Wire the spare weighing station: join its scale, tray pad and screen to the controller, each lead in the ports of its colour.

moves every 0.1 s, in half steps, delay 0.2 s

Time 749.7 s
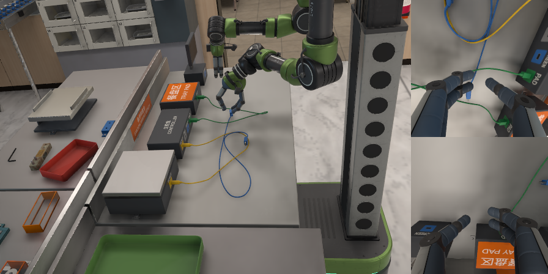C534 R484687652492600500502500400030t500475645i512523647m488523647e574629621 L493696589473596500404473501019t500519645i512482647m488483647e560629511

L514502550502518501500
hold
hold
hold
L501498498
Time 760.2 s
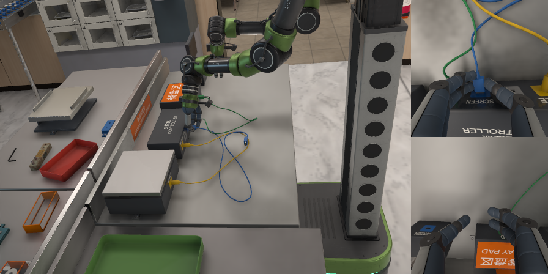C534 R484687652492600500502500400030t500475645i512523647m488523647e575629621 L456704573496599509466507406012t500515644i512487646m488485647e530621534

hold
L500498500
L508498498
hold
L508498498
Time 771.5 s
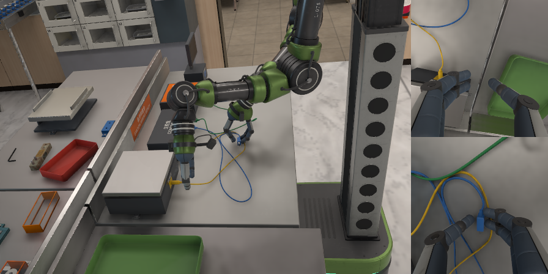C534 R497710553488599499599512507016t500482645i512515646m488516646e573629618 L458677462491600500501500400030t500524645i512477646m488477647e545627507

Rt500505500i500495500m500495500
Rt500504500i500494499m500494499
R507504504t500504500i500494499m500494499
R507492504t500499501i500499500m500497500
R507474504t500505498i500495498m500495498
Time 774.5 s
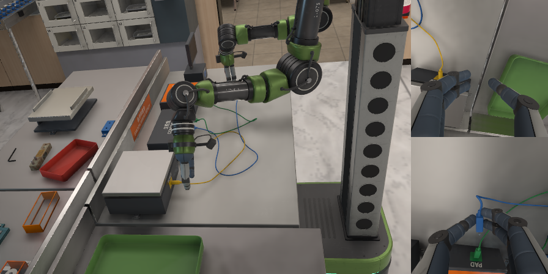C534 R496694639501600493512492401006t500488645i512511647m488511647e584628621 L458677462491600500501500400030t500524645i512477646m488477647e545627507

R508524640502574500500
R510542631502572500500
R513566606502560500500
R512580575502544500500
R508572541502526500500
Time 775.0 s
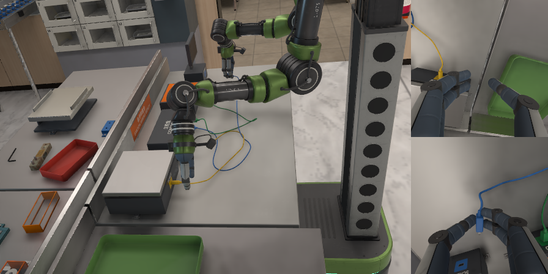C534 R497699667498600493461492408006t500488645i512511647m488511647e572629622 L458677462491600500501500400030t500524645i512477646m488477647e545627507

R504552518i500489495
Rt500509496i500493497m500493497
R502510500t500500499i500501499m500501499
R502502500t500494501i500506500m500506500
Rt500493501i500507500m500507500
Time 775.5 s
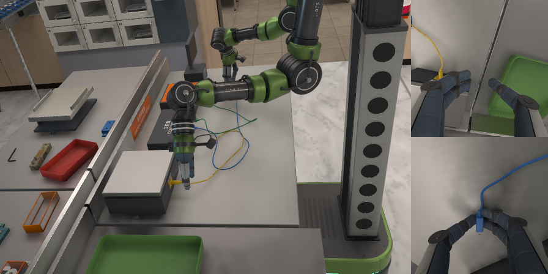C534 R498711675497600494447493415006t500488645i512511647m488511647e564628626 L458676462491600500501500400030t500524645i512477646m488477647e545627507

Rt500493501i500507500m500507500
Ri500503500m500503500
Rt500495500
R502498500
R502482500
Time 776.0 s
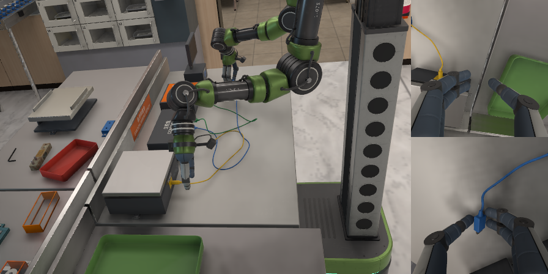C534 R498711675497600494447493415020t500481645i512518646m488518647e564628626 L458677462491600500501500400030t500524645i512477646m488477647e545627507

R500464500502498500500
R494460499513494493500t500504499i500498499m500497499
R487468497523488486500t500509497i500495498m500494498
R481478496533484482500t500501500i500500501m500499500
R476482495537482481500t500502500i500498500m500498500
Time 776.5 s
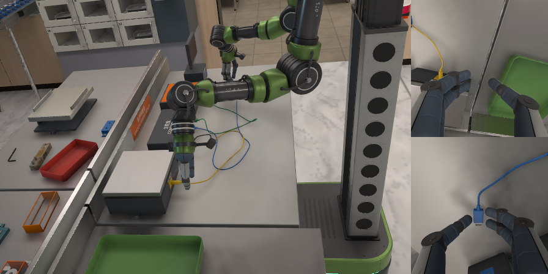C534 R498706674499600497449497414020t500480645i512517646m488517646e565628626 L458676462491600500501500400030t500524645i512477646m488477647e545627507

R476482495537482481500t500497502i500502501m500503501
R478482495535484483500
R485488497526488490500
hold
R500498500
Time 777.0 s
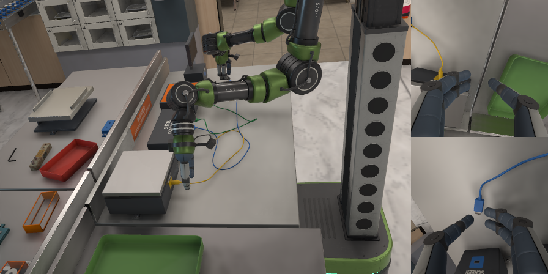C534 R493702674511597523461525412018t500481645i512517646m488517646e561627625 L458677462491600500501500400030t500524645i512477646m488477647e545627507

hold
R502498500500500500500
hold
R506502501494500501500t500494500i500507500m500507500
R513506503485500506500
R522512505476498510500
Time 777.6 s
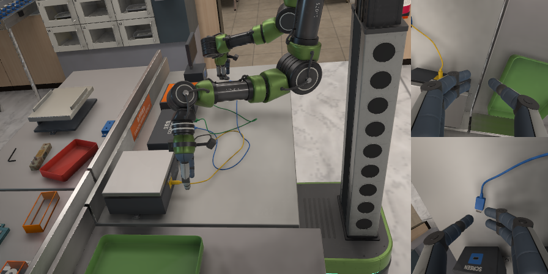C534 R493702674512596527463529412019t500481645i512517646m488517646e560627624 L458676462491600500501500400030t500524645i512477646m488477647e545627507

R526514506470498513500
R526516506468498514500
R526516506468498514500
R522520505474500512500
R513530503483500508500
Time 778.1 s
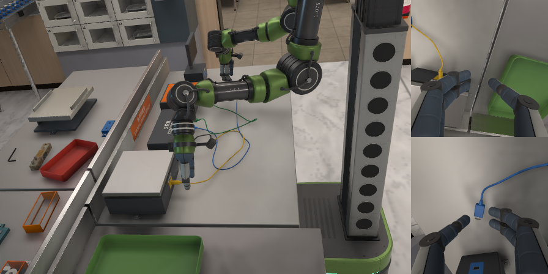C534 R496704675504599509462510408032t500475645i512524646m488524646e565628624 L458676462491600500501500400030t500524645i512477646m488477647e545627507

R506534501t500505500i500496500m500496500
R502532500
R502522500t500505500i500496500m500496500
Rt500505500i500496500m500496500
Rt500505500i500496500m500496500
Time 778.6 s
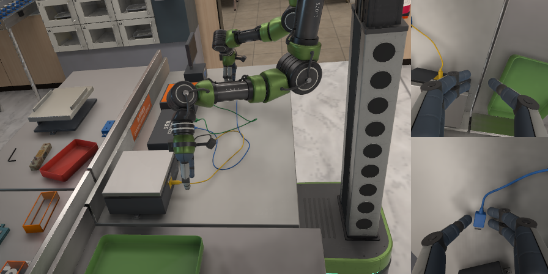C534 R498711675500600500462500407025t500479645i512521646m488521646e567628625 L458676462491600500501500400030t500524645i512477646m488477647e545627507

Ri500496500m500496500
Rt500505500i500496500m500496500
Rt500505500i500496500m500496500
R501496498t500500501i500496500m500496500
R501482498t500499500i500495500m500501500
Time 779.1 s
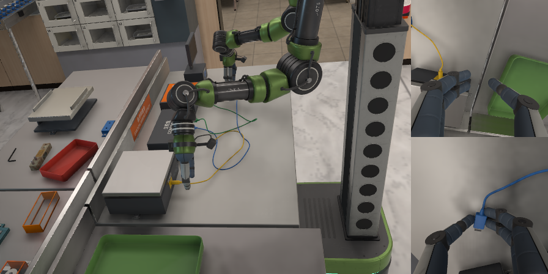C534 R498711675500600500462501407016t500483646i512516646m488516646e566628625 L458676462491600500501500400030t500524645i512477646m488477647e545627507

R502460500t500506498i500497499m500497499
R502436500t500512495i500494497m500493497
R502434500t500510496i500496498m500494498
R502454500t500510496i500493497m500492497
Rt500510496m500491497
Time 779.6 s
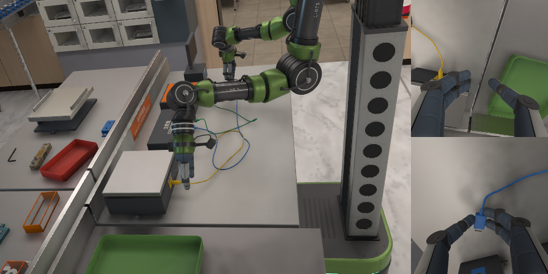C534 R498704675500600500462500407013t500485645i512515647m488516647e568628624 L458676462491600500501500400030t500524645i512477646m488477647e545627507

hold
hold
R488500519498484499500
R476502537496468499500
R465504551494456499500
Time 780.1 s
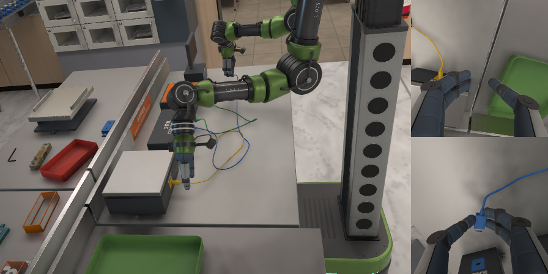C534 R498700675500600500462500407012t500486645i512515646m488516647e569628624 L458677462491600500501500400030t500524645i512477646m488477647e545627507

R461506554494452499500
R457506553496452499500
R452506548495452497500
R439508547496458499500t500511496i500491497m500490497
R432510543496466499500t500512495i500490496m500489496
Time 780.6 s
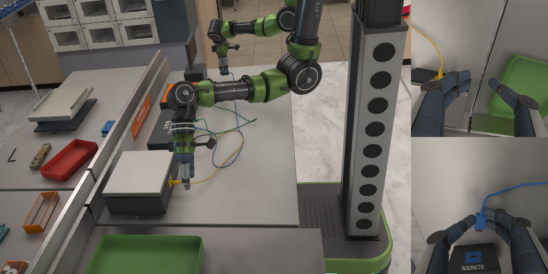C534 R491702685502600496492496400012t500486645i512515646m488516647e563628628 L458676462491600500501500400030t500524645i512477646m488477647e545627507

R447506529498478500500t500513495
R471502515i500489496m500488496
hold
hold
hold
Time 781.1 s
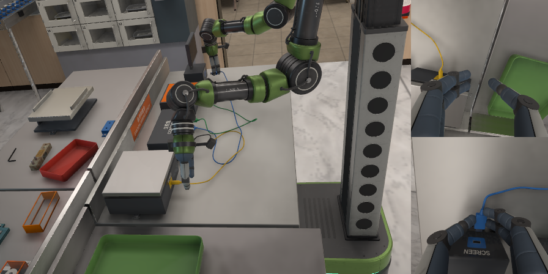C534 R480703691505600494511494401012t500487645i512514646m488516647e552625634 L458677463491600499501500400030t500524645i512477646m488477647e545627507

hold
R486500501500502502500
R472500503501502504500
R464500504
R470498503
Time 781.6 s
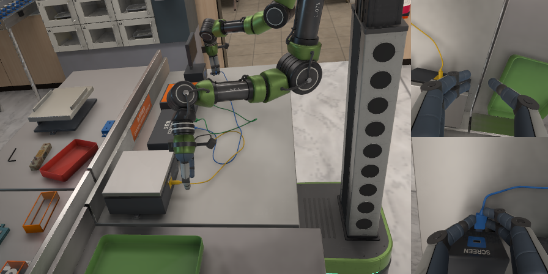C534 R479703691504600494511494401012t500487645i512514646m488516647e552625635 L458676462491600500501500400030t500524645i512477646m488477647e545627507

R478498501
R484498502
R490498500
hold
hold
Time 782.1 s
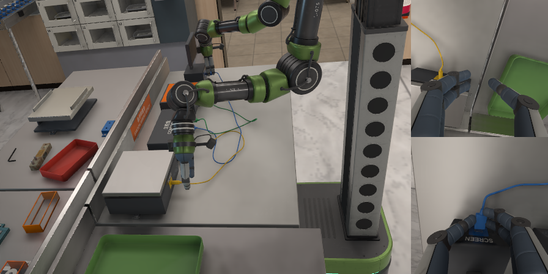C534 R473703692503600495511495401011t500487645i512514646m488516647e547623637 L458676462491600500501500400030t500524645i512477646m488477647e545627507

hold
hold
R494498501499500504500
R488498503499500506500
R484498504500502508500
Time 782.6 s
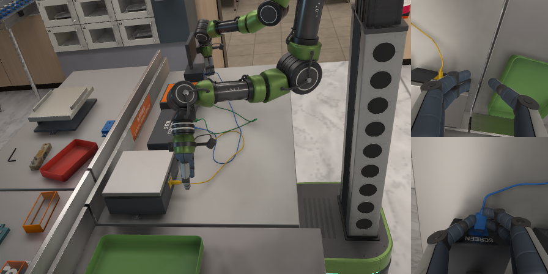C534 R473703692503600495511494401011t500487645i512514646m488516647e546623637 L458676462491600500501500400030t500524645i512477646m488477647e545627507

R481498505502500508500
hold
hold
hold
hold
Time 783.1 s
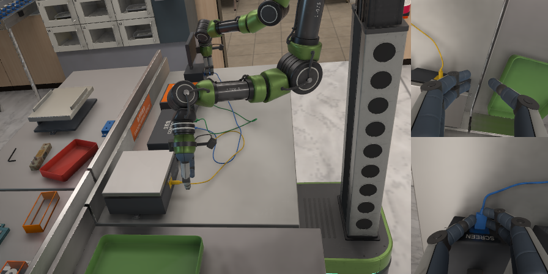C534 R472704692500600495511495401011t500487645i512514646m488516647e546622637 L458676462490600500501500400030t500524645i512477646m488477647e545627507

R498498500
R508496498
R510498500
hold
R508498498t500511495i500492497m500490496
Rt500509497i500493498m500491497
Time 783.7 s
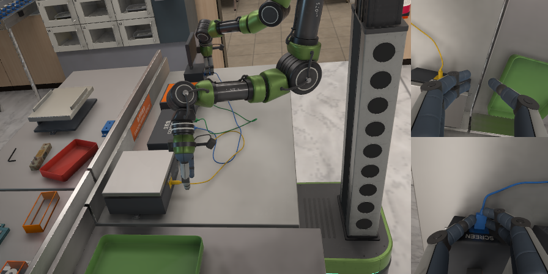C534 R472703692498600495511495401011t500486645i512514646m488516647e547623637 L458677462491600499501500400030t500524645i512477646m488477647e545627507

R506498499t500510496i500493497
Rt500511495i500492497m500490496
R500500500500500502500t500514494i500490496m500488495
R492500500501500504500
R486500501501500506500
R480500503t500511495i500492497m500490496
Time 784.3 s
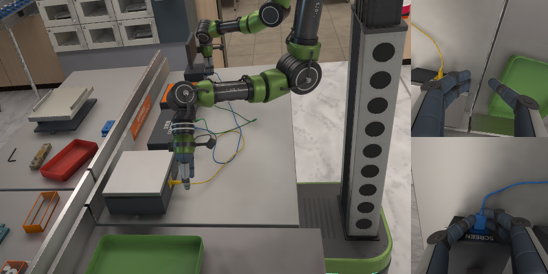C534 R472703692498600495511495401011t500486645i512514646m488516647e548623636 L458676462491600500501500400030t500524645i512477646m488477647e545627507

R478500503t500513495i500491497m500489496
R480500503501500504500m500488496
Rt500513495i500489496
R482498502
hold
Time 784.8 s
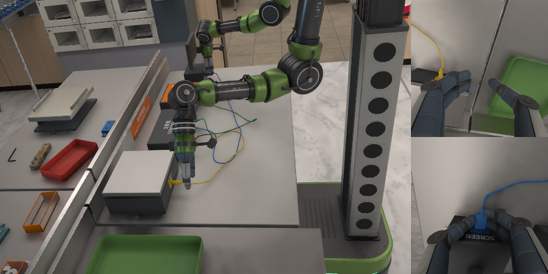C534 R472704693497600495511496401011t500487644i512515646m488516647e547623637 L458676462490600500501500400030t500524645i512477646m488477647e545627507

hold
R480496503500500502500
R478494503500500500500
hold
hold
hold
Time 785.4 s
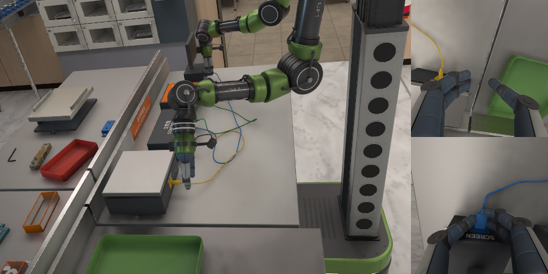C534 R472704693498600495511495401011t500487644i512515646m488517647e547623637 L458676462490600500501500400030t500524645i512477646m488477647e545627507

R490494500
R498494499t500512495
R501496498t500507497i500493498m500492497
R503496497t500497500i500501500m500500499
Rt500491501i500507501m500505500
R506490499t500490501i500508501m500506500
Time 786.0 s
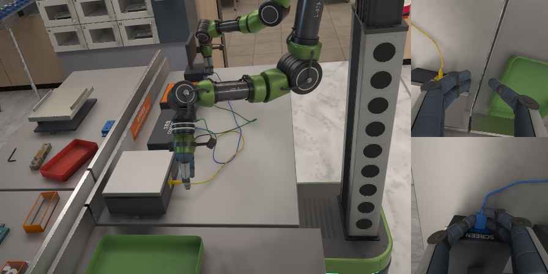C534 R472703692498600495511495401012t500487645i512515646m488516647e547623637 L458676462491600499501500400030t500524645i512477646m488477647e545627507

R520462497500502502500t500491500i500509500m500506500
R544430494500504502500t500496500i500506500m500503500
R573418489503510503500t500494500i500507500m500507500
R597422485505518505500
R613434484506524507500
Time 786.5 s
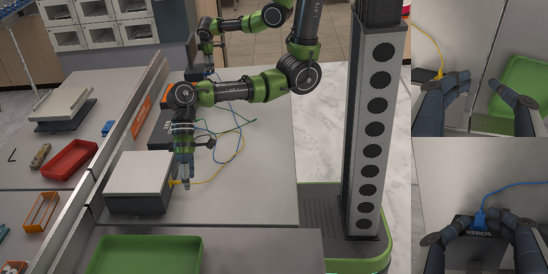C534 R474698692497600495510496401030t500476645i512523646m488522647e552625634 L458677462491600500501500400030t500524645i512477646m488477647e545627507

R613444484506526507500m500502500
R583462487505518505500
hold
hold
hold
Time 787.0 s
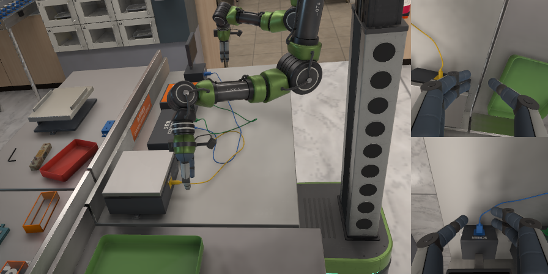C534 R495685689491600500496500400039t500471646i512528647m488528647e571629624 L458676462491600500501500400030t500524645i512477646m488477647e545627507

R502500500
hold
hold
hold
hold
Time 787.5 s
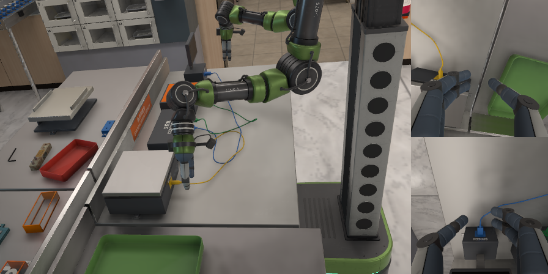C534 R496684689491600501495500400039t500471646i512528647m488528647e572629623 L458676462491600499501500400030t500524645i512477646m488477647e545627507

hold
hold
hold
hold
hold
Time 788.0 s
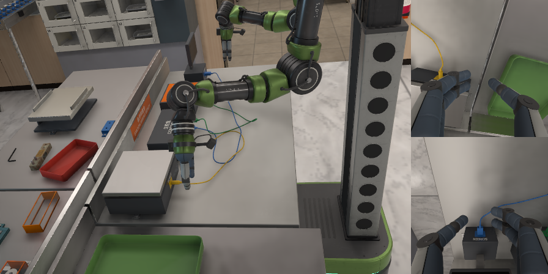C534 R496684689492600501495500400039t500471646i512528647m488528647e572629623 L458676462491600500501500400030t500524645i512477646m488477647e545627507

hold
hold
hold
hold
hold
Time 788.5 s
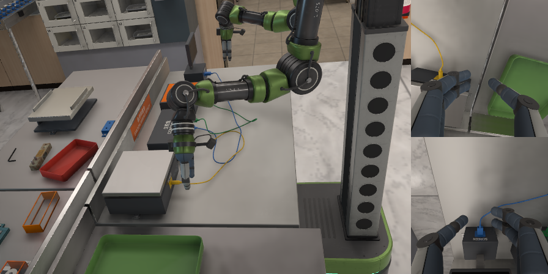C534 R496684689492600501495500400039t500471646i512528647m488528647e572629623 L458676462491600500501500400030t500524645i512477646m488477647e545627507

done
